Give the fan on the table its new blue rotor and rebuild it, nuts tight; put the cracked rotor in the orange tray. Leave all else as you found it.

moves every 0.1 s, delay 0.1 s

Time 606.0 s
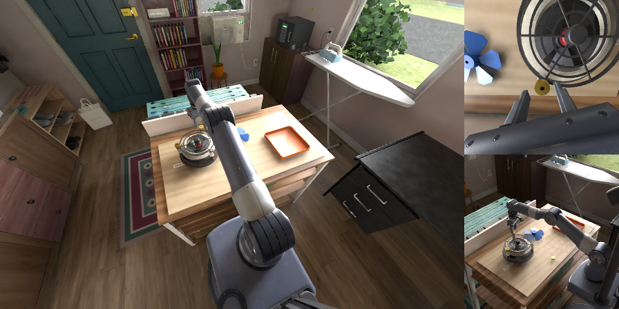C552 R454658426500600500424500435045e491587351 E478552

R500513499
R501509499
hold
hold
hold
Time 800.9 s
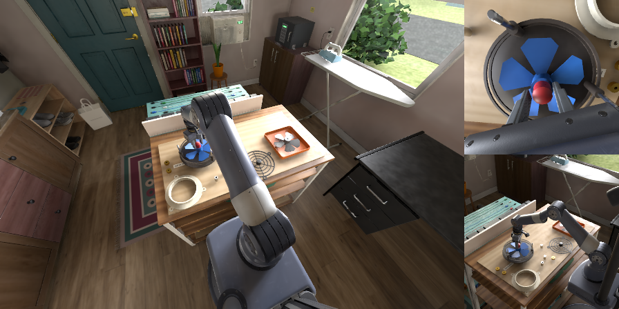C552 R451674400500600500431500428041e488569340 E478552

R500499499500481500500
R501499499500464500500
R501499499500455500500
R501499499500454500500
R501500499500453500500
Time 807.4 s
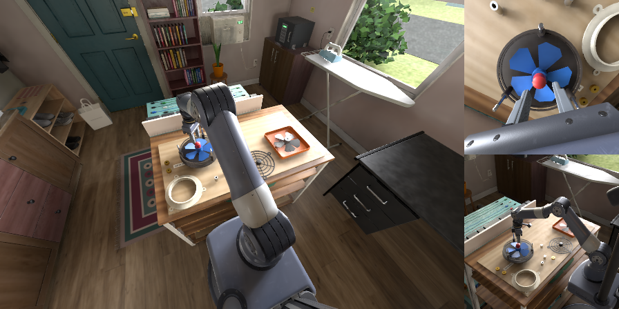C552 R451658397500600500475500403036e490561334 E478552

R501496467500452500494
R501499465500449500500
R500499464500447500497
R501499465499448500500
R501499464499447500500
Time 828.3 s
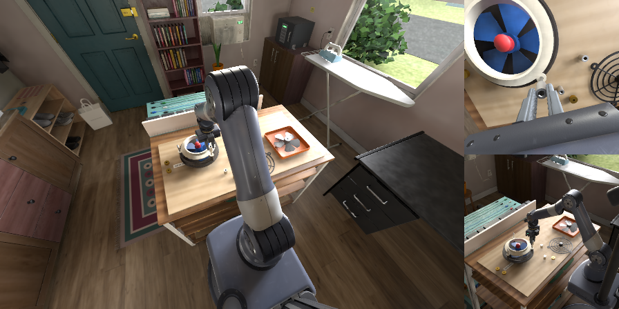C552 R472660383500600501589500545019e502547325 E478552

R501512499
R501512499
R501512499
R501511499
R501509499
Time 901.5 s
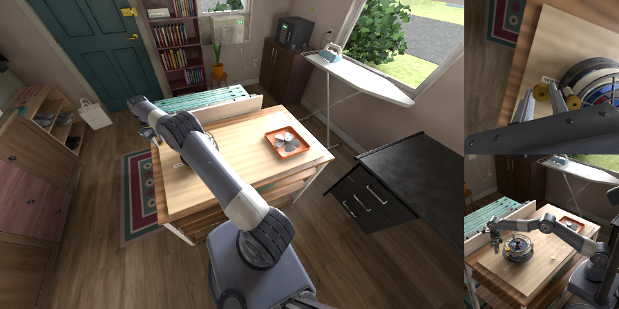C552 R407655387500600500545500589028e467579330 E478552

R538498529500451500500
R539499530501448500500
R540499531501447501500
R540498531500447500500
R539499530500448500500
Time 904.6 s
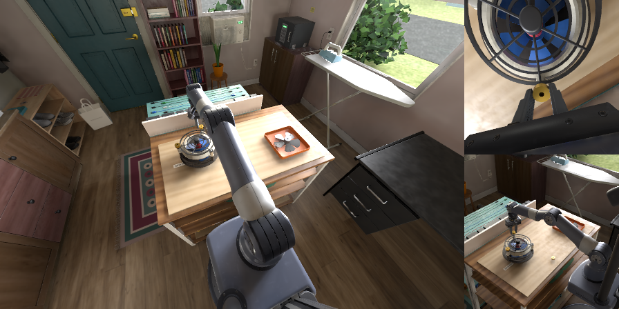C552 R454663426500600500400500495028e491588351 E478552

R502501499499552500500
R502501499500554500500
R502501499500556500500
R502501499499556500500
R502501499499555500500
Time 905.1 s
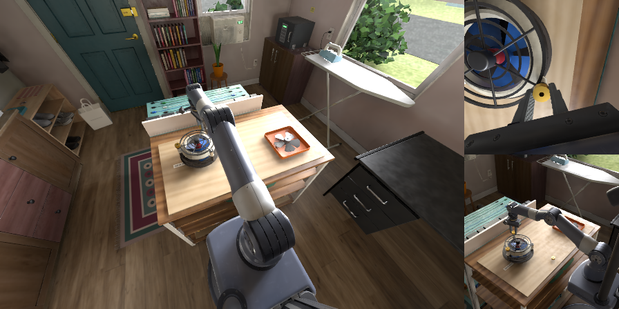C552 R454663426500600501443499582028e491588351 E478552

R502501499500555500500
R502501499500555500500
R502501499499556500500
R502501499499555500500
R502501499500555500500
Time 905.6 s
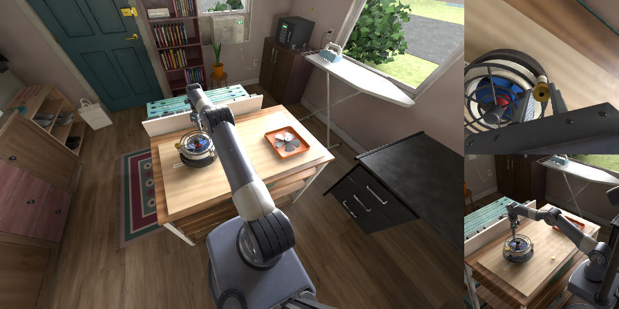C552 R454663426500600501542499591028e491588351 E478552

R502501499500555500500
R502501499499556500500
R502501499500556500500
R502501499500555500500
R502501499500557500500
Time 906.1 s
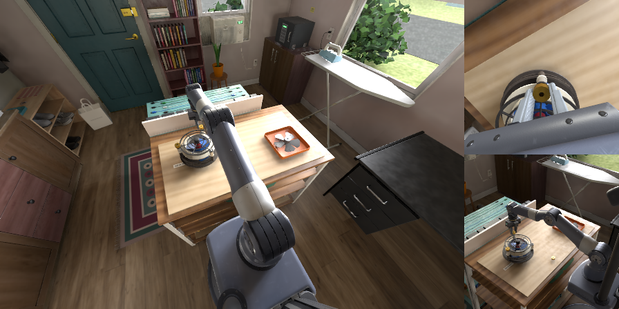C552 R454663426500600501599499512028e490588351 E478552

R502501499500556500500
R502501499500555500500
R502501499500556500500
R502501499500556500500
R502501499500556500500
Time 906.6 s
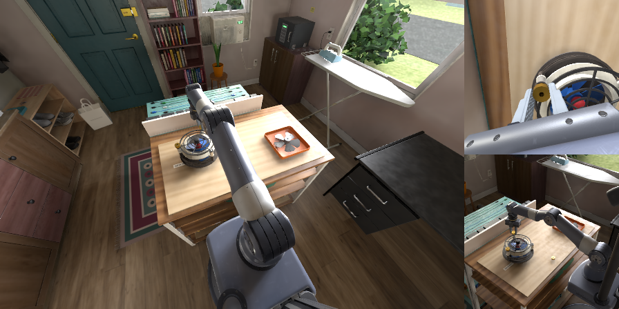C552 R454663426501600500569500428028e490588351 E478552

R502501499500556500500
R502501499500555500500
R502501499500556500500
R502501499500555500500
R502501499500550500500
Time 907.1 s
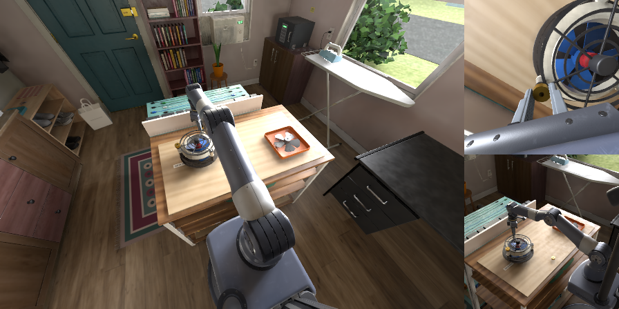C552 R454663426500600500473500404028e490589352 E478552

R502501499500531500500
R502501499500511500500
hold
hold
R502501499500500500511
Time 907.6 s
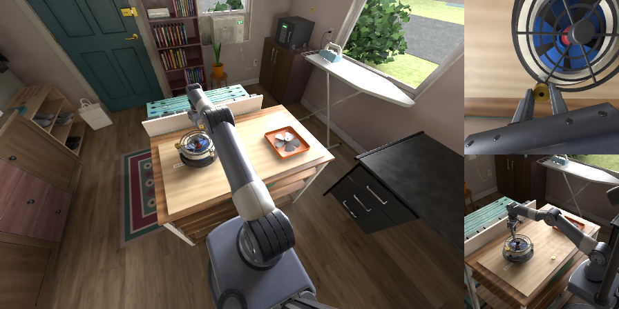C552 R454663426500600500425500434028e491589352 E478552

hold
hold
R501499499
R501499499500497500500
R500499499500479500500
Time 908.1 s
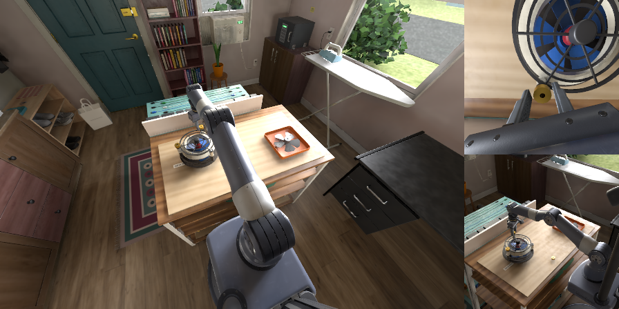C552 R454664426500600500425500434039e491588351 E478552

R500499499500459500500
R501499499500449500500
R501499499500446501500
R501499499500445501500
R501499499500445500500
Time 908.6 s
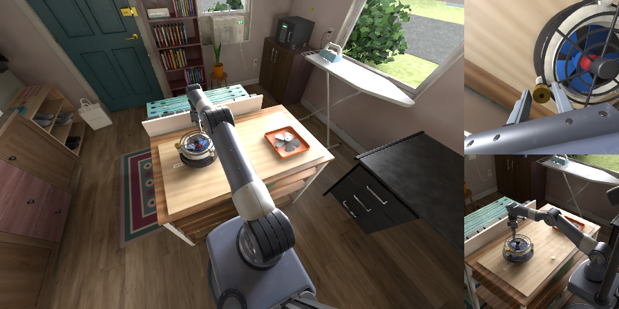C552 R454664426500600500487500401039e491589352 E478552

R501499499500445500500
R501499499500445500500
R501499500500445501500
R501499500500445501500
R501499499501446500500
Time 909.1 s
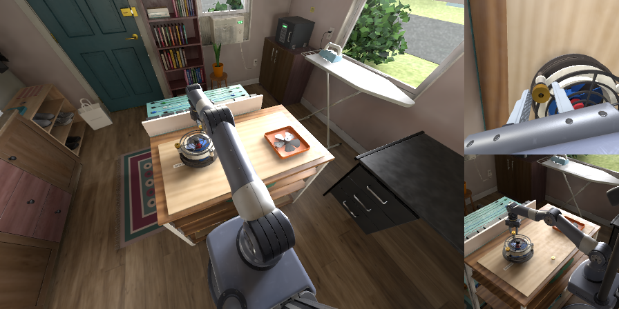C552 R454663426500600500579500439039e491589352 E478552

R501499499501446500500
R500499499500445500500
R501499499500445500500
R501499499500445500500
R501499499500446500500
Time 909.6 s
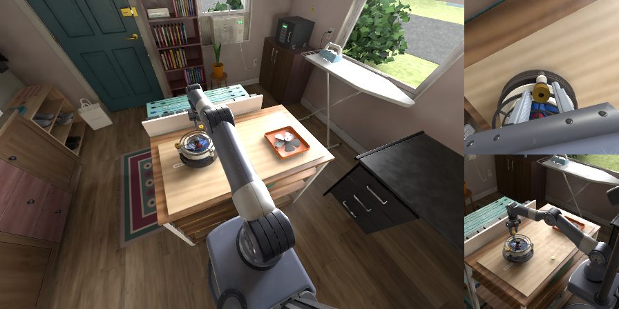C552 R454664426500600500593500537039e491588351 E478552

R501499500500445500500
R501499500500445500500
R501499499500444500500
R501499499500446500500
R501499499500445501500
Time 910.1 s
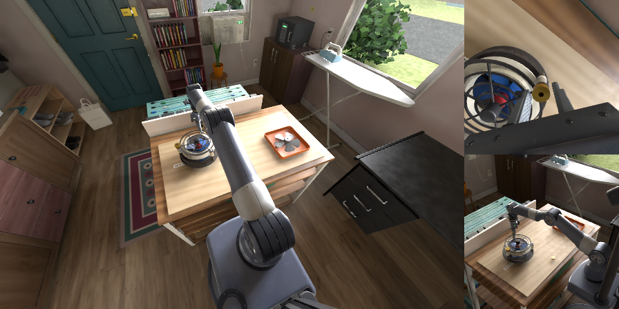C552 R454664426500600500516500599039e491588351 E478552

R501499499500445501500
R501499499501445500500
R500499499501445500500
R500499499500445500500
R501499499500445500500
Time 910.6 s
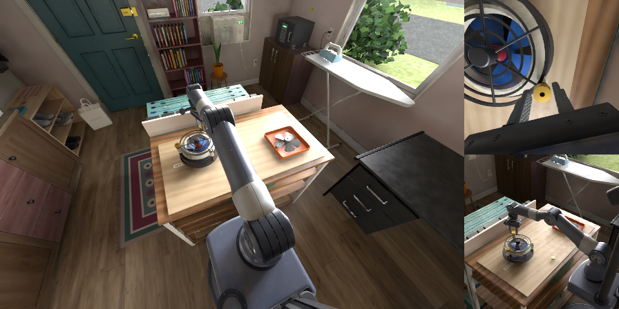C552 R454663426500600500424500565039e491588351 E478552

R501499499500446500500
R501499499500451500500
R501499499500469500500
hold
hold
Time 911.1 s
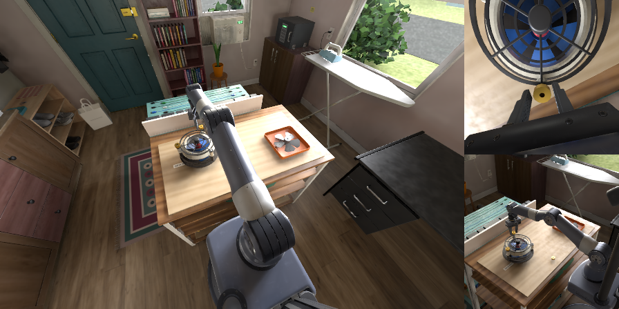C552 R454663426500600500402500482039e490588351 E478552

hold
R501499500500500501492
hold
hold
R501499499500500500492
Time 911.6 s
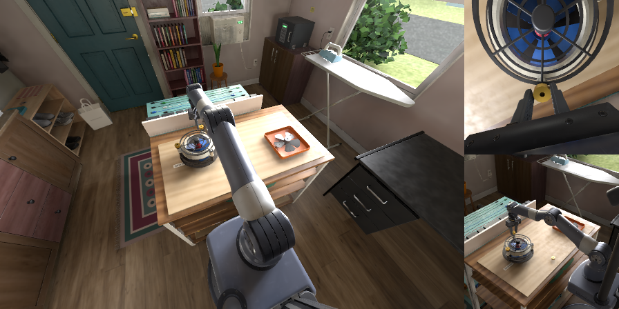C552 R454663426499600500402499481031e491588352 E478552

hold
hold
R502499499500512499500
R502499499500533499492
R502500499500548500500
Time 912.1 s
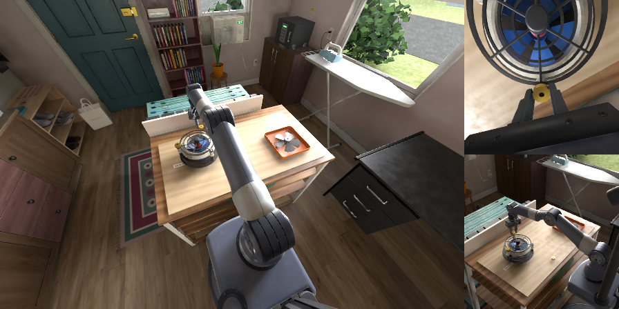C552 R454663426500600500400500495028e491588352 E478552

R502500499500553500500
R502500499500555499500
R502500499500556499500
R502499499500555500500
R502500499499555500500
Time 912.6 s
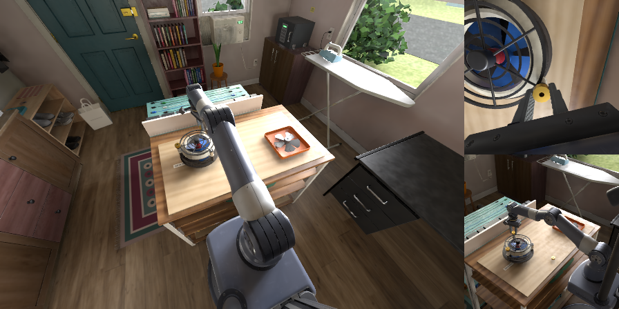C552 R454663426499600501442499582028e491588351 E478552

R502500499499555500500
R502500499499556500500
R502500499499556500500
R502500499499554500500
R502500499499554500500
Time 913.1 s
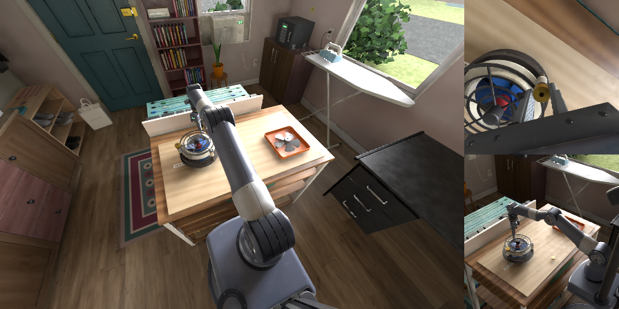C552 R454663426500600501541499591028e491587351 E478552

R502500499499554500500
R502500499499555500500
R502500499499555500500
R502500499499555500500
R502500499499555500500
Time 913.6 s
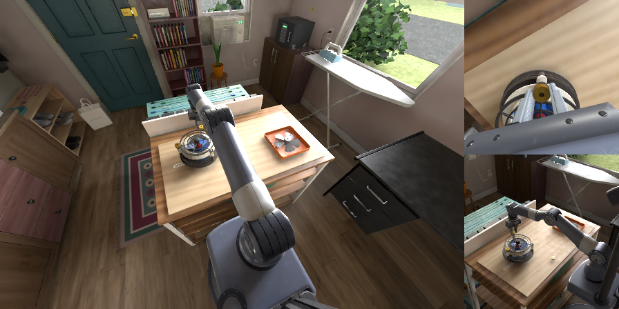C552 R454663426500600501599500511028e491588351 E478552

R502499499500554500500
R502499499500555500500
R502500499500555500500
R502500499500555500500
R502500499500556500500
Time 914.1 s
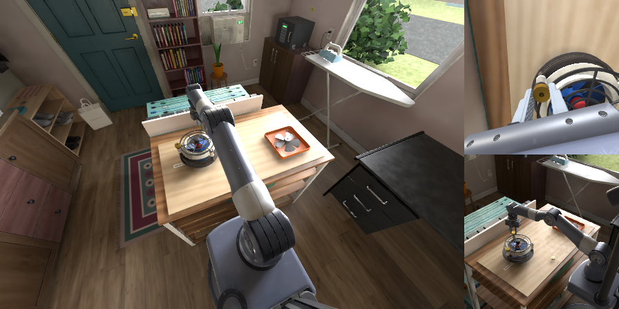C552 R454663426500600500569500428028e491588351 E478552

R502500499500555500500
R502500499500555500500
R502500499500556500500
R502500499500554500500
R502499499500554500500
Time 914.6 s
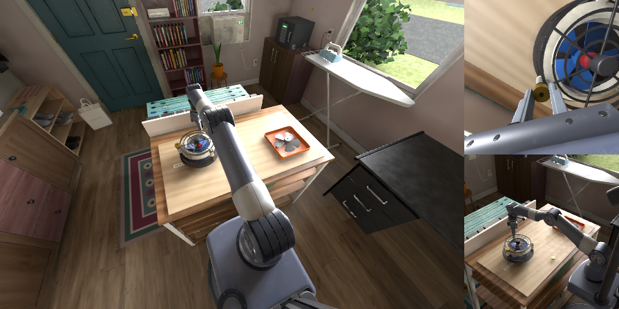C552 R454663426500600500462500407028e491588351 E478552

R502499499500541500500
R502499499500520500500
hold
hold
R502499499500500500511
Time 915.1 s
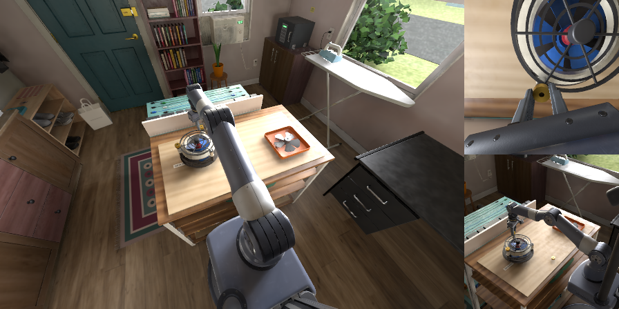C552 R454663426500600500424500435028e491588351 E478552

hold
hold
R500499499
R500500499500496500500
R500500499500478500500
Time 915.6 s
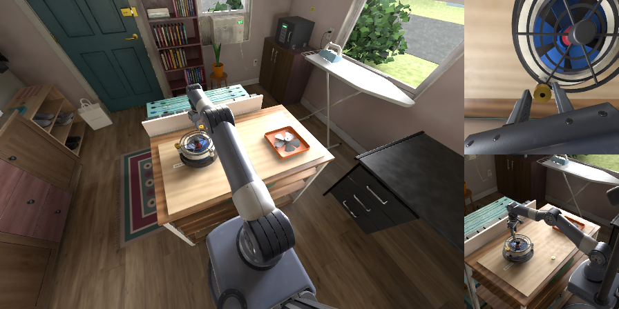C552 R454664426500600500424500434039e491588351 E478552

R501499499500458500500
R501499499500449500500
R501499499500446501500
R500499499500445501500
R501499500500444500500
